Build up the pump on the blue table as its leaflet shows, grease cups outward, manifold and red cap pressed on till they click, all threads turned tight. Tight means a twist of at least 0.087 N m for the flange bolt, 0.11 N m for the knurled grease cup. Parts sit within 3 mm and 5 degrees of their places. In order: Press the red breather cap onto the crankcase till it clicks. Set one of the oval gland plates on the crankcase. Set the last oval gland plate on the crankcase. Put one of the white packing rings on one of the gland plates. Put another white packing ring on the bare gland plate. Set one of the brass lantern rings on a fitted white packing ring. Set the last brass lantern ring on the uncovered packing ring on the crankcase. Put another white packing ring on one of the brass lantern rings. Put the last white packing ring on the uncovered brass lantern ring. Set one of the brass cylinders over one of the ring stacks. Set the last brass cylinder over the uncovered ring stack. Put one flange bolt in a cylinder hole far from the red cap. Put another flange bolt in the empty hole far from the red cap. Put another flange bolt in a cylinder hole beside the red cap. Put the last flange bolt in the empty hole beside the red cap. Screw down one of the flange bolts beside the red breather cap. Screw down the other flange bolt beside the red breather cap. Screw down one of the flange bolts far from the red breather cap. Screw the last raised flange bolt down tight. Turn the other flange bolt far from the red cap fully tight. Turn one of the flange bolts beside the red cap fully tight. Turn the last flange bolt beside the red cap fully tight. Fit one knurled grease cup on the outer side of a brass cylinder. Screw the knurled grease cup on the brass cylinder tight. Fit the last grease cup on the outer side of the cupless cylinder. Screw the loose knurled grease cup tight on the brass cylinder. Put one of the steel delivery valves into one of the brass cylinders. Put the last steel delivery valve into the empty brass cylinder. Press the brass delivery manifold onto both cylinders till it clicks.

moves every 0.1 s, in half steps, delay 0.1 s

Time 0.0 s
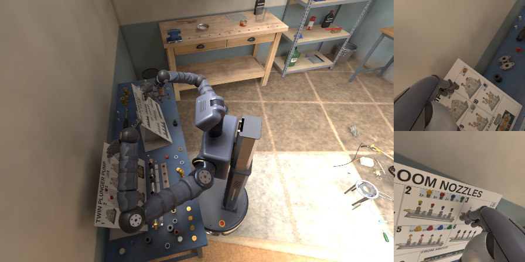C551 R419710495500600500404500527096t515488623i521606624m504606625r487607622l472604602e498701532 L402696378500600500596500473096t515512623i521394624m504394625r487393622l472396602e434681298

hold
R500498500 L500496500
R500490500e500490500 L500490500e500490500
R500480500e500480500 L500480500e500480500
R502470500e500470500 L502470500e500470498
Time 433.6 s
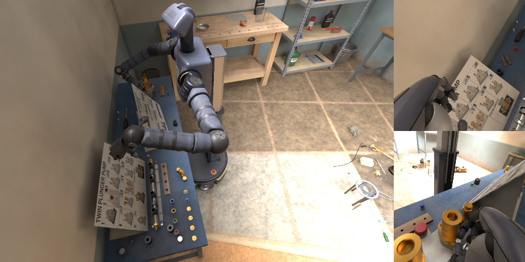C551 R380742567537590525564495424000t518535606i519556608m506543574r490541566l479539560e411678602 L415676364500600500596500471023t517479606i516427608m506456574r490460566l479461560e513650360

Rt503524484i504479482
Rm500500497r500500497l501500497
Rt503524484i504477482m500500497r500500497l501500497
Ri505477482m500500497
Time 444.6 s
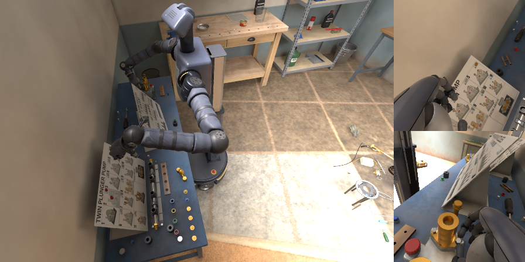C551 R380741568543590508528496404006t515532606i518561609m507545563r490543556l478542551e419676610 L415676364500600500596500471023t517479606i516427608m506456574r490460566l479461560e513650360

R502496498500474500500t502500500i500502499m500499507r500499504l501498503e476498482
R500498498500480500500i500501499m500498507r500498507l501498506
Rm500500506l500499503
Rm500500505r500500504
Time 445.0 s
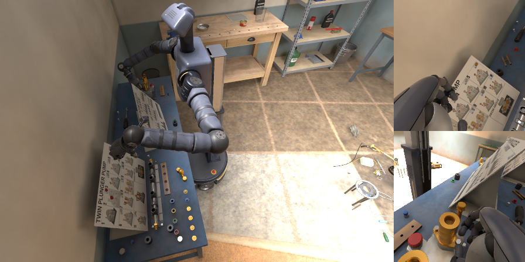C551 R380741568542590514540496409006t517532606i518562608m507543570r490541562l479540556e416676607 L415676364500600500596500471023t517479606i516427608m506456574r490460566l479461560e513650360

Ri500499500r500500502l500500502
Rr500500502
hold
R500492500t501500501r500500502l500500502
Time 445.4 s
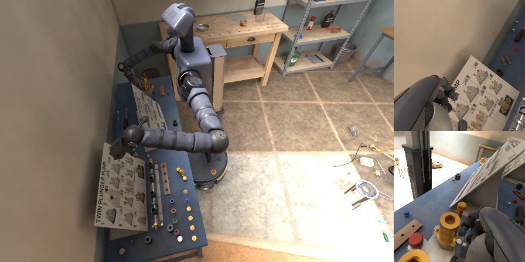C551 R380741568542590514540496408005t517532606i518562608m507543574r490541565l478540558e416676608 L415676364500600500596500471023t517479606i516427608m506456574r490460566l479461560e513650360

R502474500r500499501
R500448500i499501500l501500501
R500424500
R497414515498504502500
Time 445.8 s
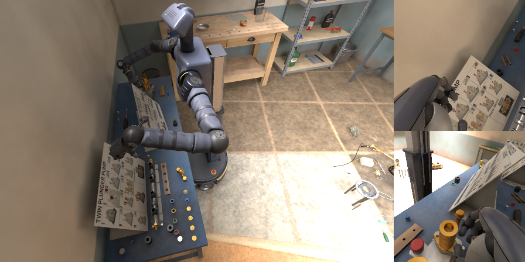C551 R380731568542590514540496409006t518532607i518562608m507543574r490540566l479540559e417672610 L415676364500600500596500471023t517479606i516427608m506456574r490460566l479461560e513650360

R492422540497512505500
R488458560497518507500
R484514573495522507500
R485556566495518507500
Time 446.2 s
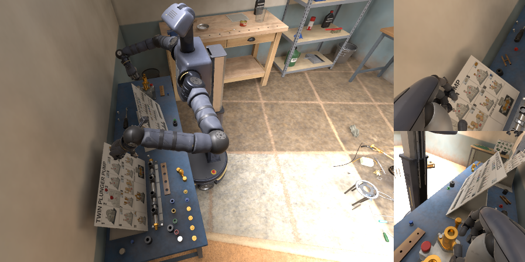C551 R378722578538592507529495405006t518532607i518562608m507543574r490540566l479540559e423667616 L416676364500600500596500471023t517479606i516427608m506456574r490460566l479461560e513650360

R489570545499512504500
R495566524501506504500
R498556509
R500544500e494510491
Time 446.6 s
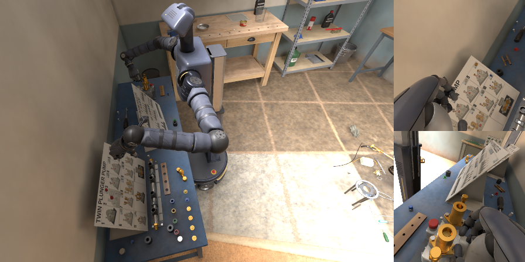C551 R376736585536593504524495403006t518532607i518562608m507543574r490540566l479540559e423671615 L415676364500600500596500471023t517479606i516427608m506456574r490460566l479461560e513650360

R502532498500500500500
R500518500
hold
hold
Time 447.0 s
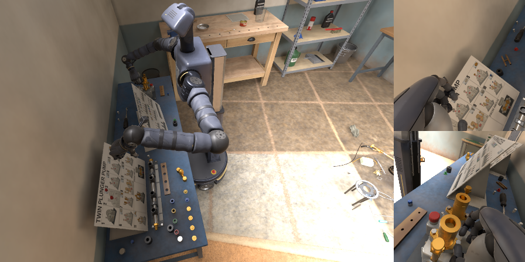C551 R376741585536593504524495403006t518532607i518562608m507543574r490540566l479540559e422672614 L415676364500600500596500471023t517479606i516427608m506456574r490460566l479461560e513650360

R500500500
hold
R500500500500490500500
R502500500500472500500
R502500498500458500500
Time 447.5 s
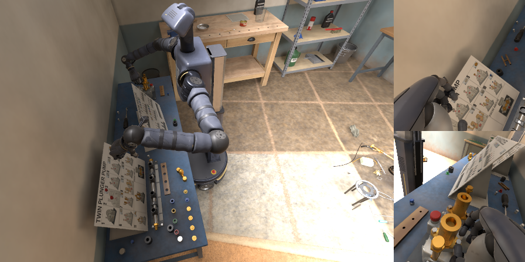C551 R376741585536593507532495406006t518532607i518562608m507543574r490540566l479540559e420673612 L415676364500600500596500471023t517479606i516427608m506456574r490460566l479461560e513650360

R501500496500450500500
R502500498500452500500
R502500500500460502500
R502502500502468500500
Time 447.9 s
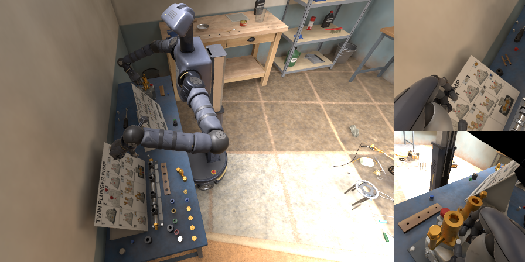C551 R376741585531593518562495421006t518532607i518562608m507543574r490540566l479540559e416674608 L415676364500600500596500471023t517479606i516427608m506456574r490460566l479461560e513650360

R500504500502478500500
R500504498500488500500
hold
hold
